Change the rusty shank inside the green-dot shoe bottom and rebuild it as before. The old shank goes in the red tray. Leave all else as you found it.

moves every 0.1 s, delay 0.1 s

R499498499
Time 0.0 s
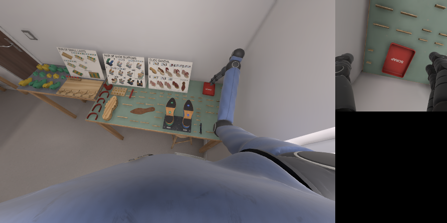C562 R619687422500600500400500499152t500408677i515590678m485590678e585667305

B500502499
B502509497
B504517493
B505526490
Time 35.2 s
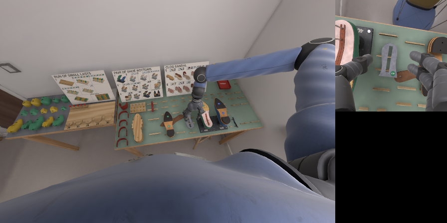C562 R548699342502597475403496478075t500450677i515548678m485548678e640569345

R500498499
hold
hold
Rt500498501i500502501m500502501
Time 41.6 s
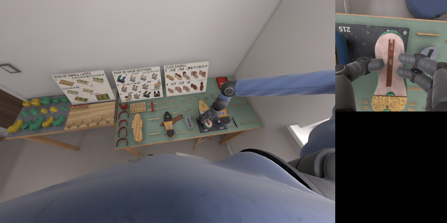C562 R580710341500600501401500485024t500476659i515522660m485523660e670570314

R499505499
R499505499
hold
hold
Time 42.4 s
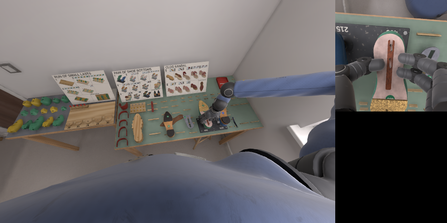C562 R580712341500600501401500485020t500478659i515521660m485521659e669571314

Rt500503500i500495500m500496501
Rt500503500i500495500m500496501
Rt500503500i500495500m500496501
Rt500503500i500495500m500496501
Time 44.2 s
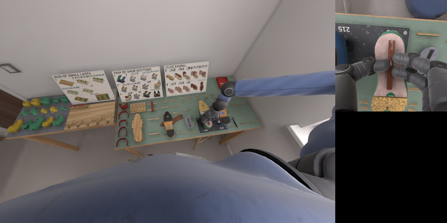C562 R580710341500600501401500485005t500485658i515512661m485512660e670570313

R499482499
R499481499
R498483499
R499490499
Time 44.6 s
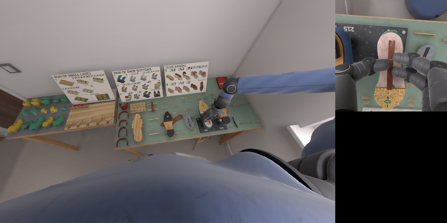C562 R580703341500600501401500485005t500485658i515512661m485512660e671566313

hold
hold
hold
R498489499
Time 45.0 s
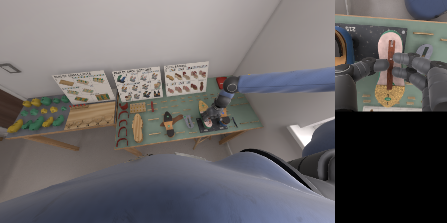C562 R580702341500600501401500485005t500485658i515512661m485512660e671565313

R500479500
R508477506
R518481514
R529488523e513488481
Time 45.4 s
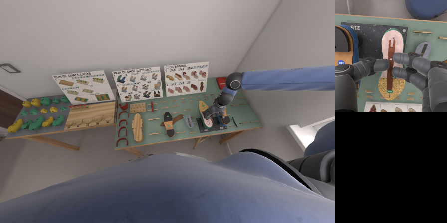C562 R582695343500600501401500485005t500485658i515512661m485512660e673562310

R537494529e512489481
R541498532t500502499i500496498m500497498
R541498533
R541498532
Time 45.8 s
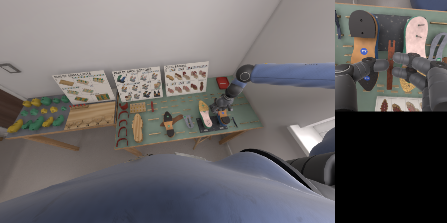C562 R598693355500600501401500485005t500485659i515512660m485512659e677558303

R540497532
R540497532e504496493
R540497532e502494497
R540498533
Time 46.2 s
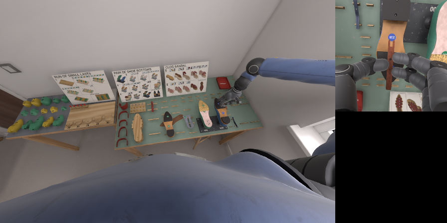C562 R615693369499600500401499485005t500484659i515511660m485512659e680556299

R540499533
R539500534
R537501536
R533503539e489503520
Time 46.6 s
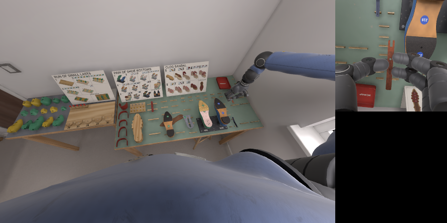C562 R633693384499600500401499485005t500484659i515511660m485512659e679555300

R530506541502501499500e487502522
R526508543505501499500
R524510543509502499500
R519513543511503500500
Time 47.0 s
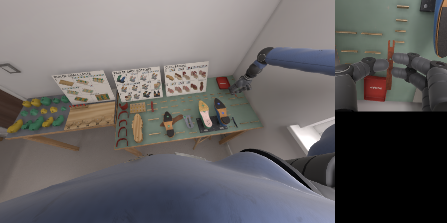C562 R645697402499600504401500486005t500484659i515511660m485512659e675556307

R516514544512503500500
R511517546511503500500e487517516
R508518547511503500500e484517520
R507519547511503501500e483519519
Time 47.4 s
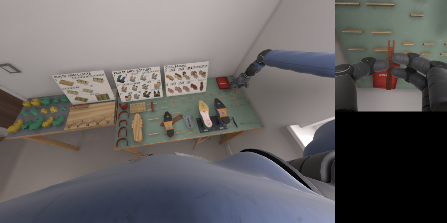C562 R652704422499598518400500491005t500484659i515511660m485512659e671562313

R507519546511502501500
R506518543511502500500
R505517539511503500500
R504512531509502500500
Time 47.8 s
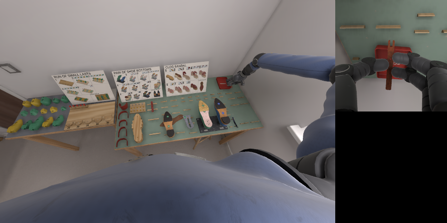C562 R656712441498595531400500494005t500484659i515511660m485512659e663570321

R501508521506501500500
R500503510504501500500
hold
hold
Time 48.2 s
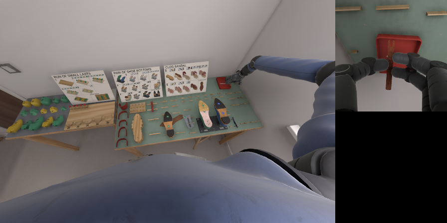C562 R657716449498593537400500495005t500484659i515511660m485512659e659576324

hold
R497501507
R496505516t500503498m500499499
R495509523500499499500
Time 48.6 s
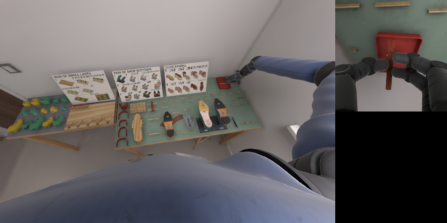C562 R657717452498593538400500495005t500484659i515511660m485512659e658576325

R496511524500498499500
R496513521
R497516513
R498517505
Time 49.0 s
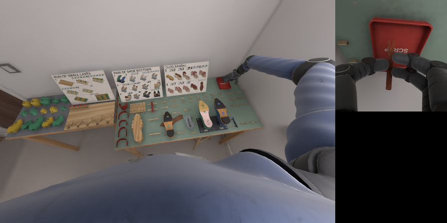C562 R656723461497593537400500493005t500484659i515511660m485512659e647583334

R499516501
R499513499
R499509499
R499503498
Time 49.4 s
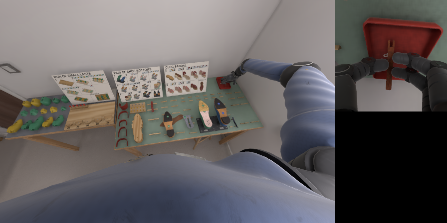C562 R656730463498593537400500494005t500484659i515511660m485512659e641589337

hold
hold
hold
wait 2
R499498498
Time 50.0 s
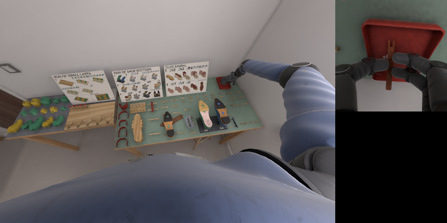C562 R656731462498593537400500494005t500484659i515511660m485512659e640590337

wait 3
Rt500502499i500498499m500499500
Rt500499500i500499500m500499500
Rt500498500i500502500m500502500
Rt500497500i500503500m500503500
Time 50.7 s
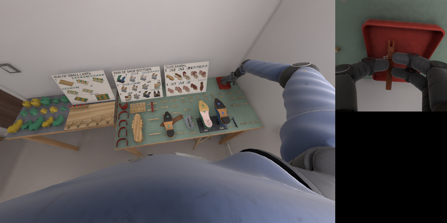C562 R656731462498593537400500494005t500484659i515511660m485512659e640590337

Rt500496500i500507500m500506500
Rm500505501
hold
hold
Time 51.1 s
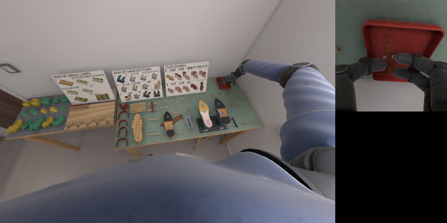C562 R656731462498593537400500494015t500480659i515517660m485517659e640590337

hold
hold
hold
hold
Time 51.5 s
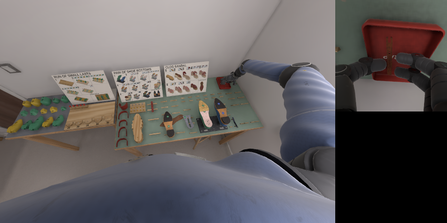C562 R656731462498593537400500494016t500480659i515518660m485518660e640590337

R499488496e499495503
R500477492
R502467487
R501466480t500497500i500504500m500504501
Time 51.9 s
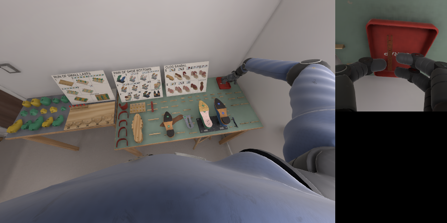C562 R656725460498593538400501494016t500480659i515518660m485518660e644586336

R502471469m500505501
R502480458t500497500m500504500
R503488450e534486464
R502493446e532487462
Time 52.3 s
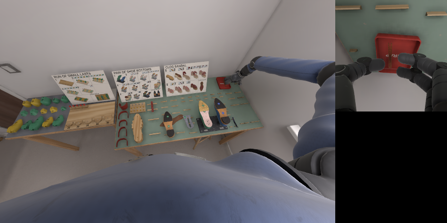C562 R657715447499593538400501494023t500477659i515522660m485522660e660575324

R502495445
R502496444
R501497444
R500498444e522494462
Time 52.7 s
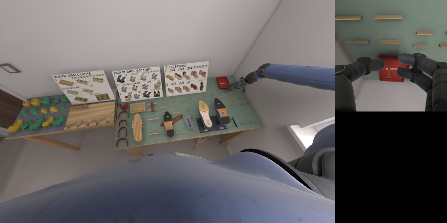C562 R658714424499593538400501494024t500476659i515522660m485522660e674570306

R499499445e520494462
R498500445e518494463
R497502445496499500500e513495472
R495502446492498500500
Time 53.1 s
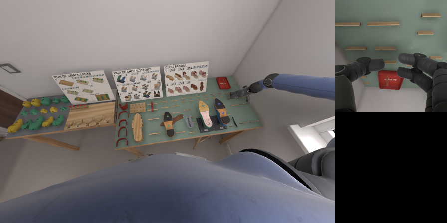C562 R657714401499593537400501494024t500476659i515522660m485522660e683566289

R493504447490497500500
R493506447489497499500
R492507447489497499500
R491507448489497499500
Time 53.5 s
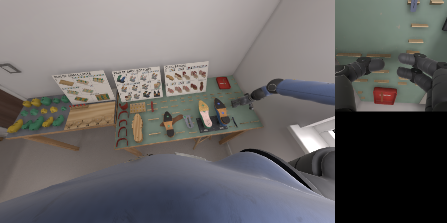C562 R655716379499597525401501490024t500476659i515522660m485522660e687564279

R491508448489497499500e502497495
R490508448489497499500
R490508451489497499500
R491510454489497499500
